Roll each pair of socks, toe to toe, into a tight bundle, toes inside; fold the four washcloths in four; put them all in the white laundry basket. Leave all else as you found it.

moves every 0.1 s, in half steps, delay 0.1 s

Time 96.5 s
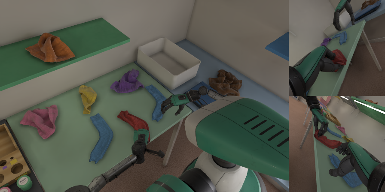C546 R558735444469595496406469487070t515504624i521589625m504589625r487590622l473591608e665701408 L521748406506593537487537408000t515463626i522447626m504449627r487453622l472450610e463686304

Lt501481493i498512496m501506497
Lt502479493i498512496
hold
Lm500506497
hold
L500498500499500501500
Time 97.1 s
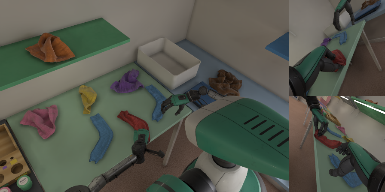C546 R558735444469595496406469487070t515504624i521589625m504589625r487590622l473591608e665701408 L521748406506593537487538408000t515462626i521448626m504449626r487453622l472451610e463686304

L499494499487500504500
L499490496476500503500
L499486493469500505500e497430547
L499488493467500506500e503426550
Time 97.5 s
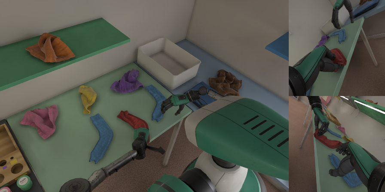C546 R558735444469595496406469487070t515504624i521589625m504589625r487590622l473591608e665701408 L521747405504596526487526404000t515462626i520448626m504449626r487453622l472451610e462681307

L499488493467500506500
L499486493469500505500t502479492
L497488491467500506500
L499488493467500506500
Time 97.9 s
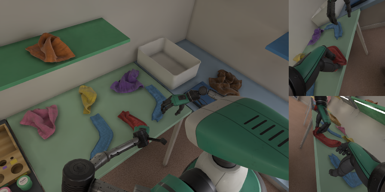C546 R558735444469595496406469487070t515504624i521589625m504589625r487590622l473591608e665700408 L520745402500600503487503401000t514463626i520448626m504449626r487453622l472451610e463667317

L499488493467500506500
L499488493466500504500e523460539
L500488492464500506500
L500488492464500506500
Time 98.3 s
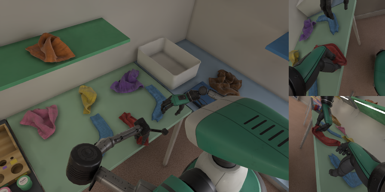C546 R558735444469595496406469487070t515504624i521589625m504589625r487590622l473591608e665700408 L520742400497598478487478403000t514463626i520449626m504450626r487453622l472451610e467658325

L500488492464500506500
L500490492466500504500
L500492494466500504500
L500494497466500504500
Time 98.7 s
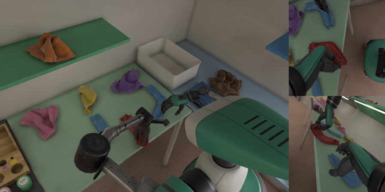C546 R558735444469595496406469487070t515504624i521589625m504589625r487590622l473591608e665700408 L519740397493589454488454412000t514463626i520449626m504450626r487453622l472451610e472655333

L503498503469500505500
L503502509474500505500
L504504513476500503500
L504506516476500503500e540510540
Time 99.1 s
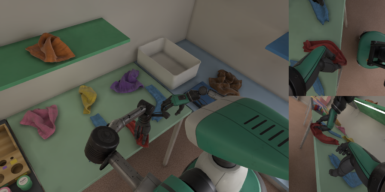C546 R558735444469595496406469487070t515504624i521589625m504589625r487590622l473591608e665700408 L519739398491576436490435424000t514463626i520449626m504450626r487453622l472451610e478657342

L502508517479502504500e541512538
L502508517480502505500
L502510514487500504500
L504510513
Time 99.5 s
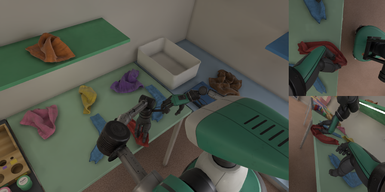C546 R558735444469595496406469487070t515504624i521589625m504589625r487590622l473591608e665700408 L520741401489565424491424436000t514463626i520449626m504450626r487453622l472451610e487660350

L502508511
L502508511
L501508513
L502508511
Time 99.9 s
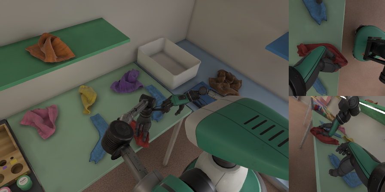C546 R558735444469595496406469487070t515504624i521589625m504589625r487590622l473591608e665700408 L520743403489564424492423436000t514463626i520449626m504450626r487453622l472451610e490663353

hold
hold
hold
L499502499514500498500
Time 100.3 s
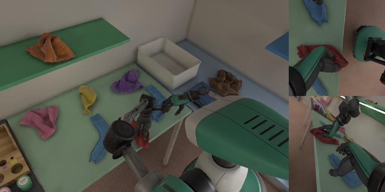C546 R558735444469595496406469487070t515504624i521589625m504589625r487590622l473591608e665700408 L521744405489564424492423436000t514463626i520449626m504450626r487453622l472451610e492664354

L499504499527500494500
L499502496533500494500
L497502494533500494500
L497502494533500494500
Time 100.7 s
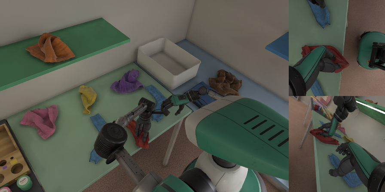C546 R558735444469595495406469487070t515504624i521589625m504589625r487590622l473591608e665700408 L521745405491578438489437423000t514463626i520449626m504450626r487453622l472451610e485661348

L499504496533498494500
L499504496531498495500e467482462
L499504496530500494500
L499504496533500494500
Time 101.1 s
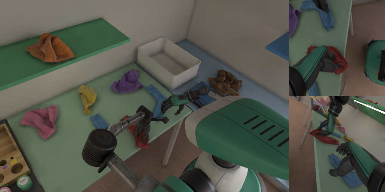C546 R558735444469595495406469487070t515504624i521589625m504589625r487590622l473591608e665700408 L520746405494591458488458410000t514463626i520449626m504450626r487453622l472451610e477658340

L500504494533500494500
L499502493530500494500
L499502496528500495500t502479493
L499502496528500495500
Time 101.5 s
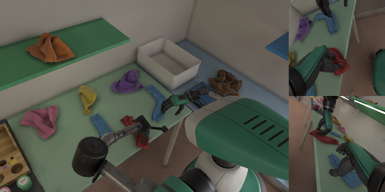C546 R558735444469595496406469487070t515504624i521589625m504589625r487590622l473591608e665700408 L520747405498598480486480403000t514463626i520448626m504450626r487453622l472451610e471658331

L500502494528500495500
L499502493528500495500
L499500496528500495500
L499502496530500494500
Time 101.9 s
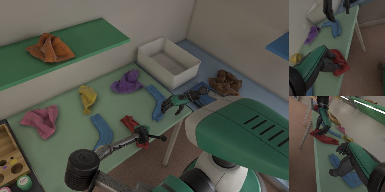C546 R558735444469595495406469487070t515504624i521589625m504589625r487590622l473591608e665700408 L521747404501600501486501401000t514462626i520448626m504449626r487453622l472451610e466662323

L499502496528500495500
L499502499518500499500t502484495i500508497m501503498r500497500l500498500
L498500504508500500500t501491497i500503499m500500499r500496500l500496500
L500500506t501501498i500494499m500493499r500490500l499487501
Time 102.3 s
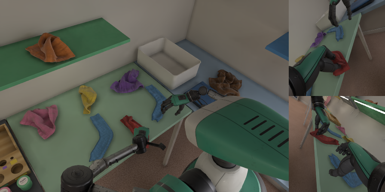C546 R558735444469595496406469487070t515504624i521589625m504589625r487590622l473591608e665701408 L521747404503598518486518403000t514462626i521449626m504449626r487452622l472450610e462671314

L500500506503500500500t501496498i500498500m500499499r500496500l500496500
L500500506t501502498i500493498m500494499r500492500l499493500
L500500506t501501500i500496499m500498500r500497500l501499499
L501498504501500499500t500508500i500490498m500493500r500492500l501493499
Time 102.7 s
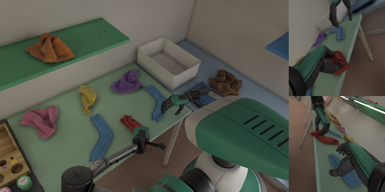C546 R558735444469595496406469487070t515504624i521589625m504589625r487590622l473591608e665700408 L521747405503598519486519403004t515462624i521443625m504444625r487444622l471441610e462673314

L501498504t500506500i500496500m500497500r500496500l501496499e501498504
L501498504503500500500t500511500i500494501m500492500r500492500l500492500e500500503
L501500504503500500500i500499501m500496500r500496500l500496500e501504501
L501498504503498500500t500511499i500495500m500493500r500494500l500494500e500504500
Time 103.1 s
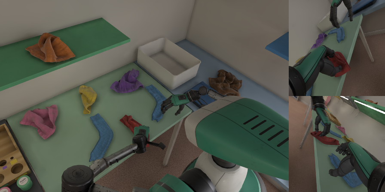C546 R558735444469595496406469487070t515504624i521589625m504589625r487590622l473591608e665701408 L521747406503598521486521403019t515471624i521436625m504437625r487436622l472434609e463672314

L501498504i500497500m500497500l500497500
L501500504503500500500t500509499i500495500m500495500r500495500l500495500
Lt500507500i500495500m500495500r500495500l500495500
L500498503501500499500t500506501i500495500m500495500r500495500l500495500
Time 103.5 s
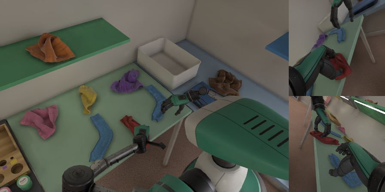C546 R558735444469595496406469487070t515504624i521589625m504589625r487590622l473591608e665701408 L521747407503597522486523404034t515480623i521431625m504431625r487431622l472429609e463673315

L501498504501500499500t500506501i500495500m500495500r500495500l500495500
L500498506503500500500
L500500506503500500500t501505500i500496500m500496500r500496500l500495500
L500500503503500500500t501503500
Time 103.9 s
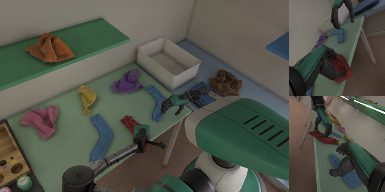C546 R558735444469595496406469487070t515504624i521589625m504589625r487590622l473591608e665701408 L521746409504597524486524404045t515486624i521426625m504426625r487425622l472423609e463674315

L500500503t500504500i500496500m500496500r500496500l500496500
L501500504501500499500t500503501i500497500l500497500
L501498504504500499500
L500498500516500496500t500500501
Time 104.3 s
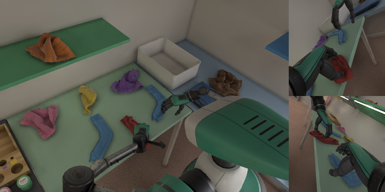C546 R558735444469595496406469487070t515504624i521589625m504589625r487590622l473591608e665701408 L521746410504597525486525404053t515490624i521422625m504421625r487421622l472419609e463675315

L499496493526500495500i500499500m500499500r500499500
L499496490531500495500t500498500
L497496491533500494500t500498500
L497496491533500494500
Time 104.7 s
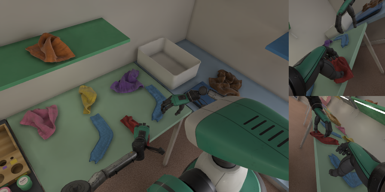C546 R558735444469595496406469487070t515504624i521589625m504589625r487590622l473591608e665701408 L521745409506591542487542410053t515489624i521421625m504420625r487420622l472418609e462683307

L497496491533500494500t500499500
L499496493533498494500
L499496493533498494500t500499500e526558449
L497496491533500494500
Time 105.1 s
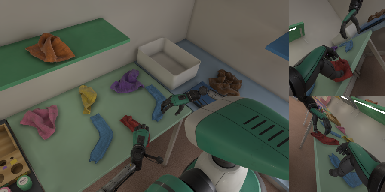C546 R558735444469595495406469487070t515504624i521589625m504589625r487590622l473591608e665701408 L521743408509578561489562422051t515487624i521421625m504420625r487420622l472418609e466696294

L497496491530500497500
L497500494520500498500
hold
hold
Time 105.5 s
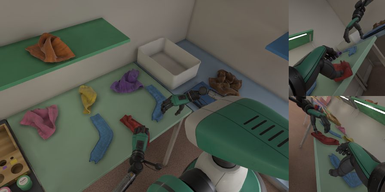C546 R558735444469595496406469487070t515504624i521589625m504589625r487590622l473591608e665701408 L521742407511567574490575434050t515486624i521421625m504420625r487420622l472418609e471706286

Lt500501500
hold
L501500499t500499500r500503500l500503500
L501502499497500500500t500494500i500503500m500501500r500506500l500506500
L500504497t500497500m500503500r500503500l500503500
L499504496496500501500t500498500i500501500m500501500r500504500l500503500
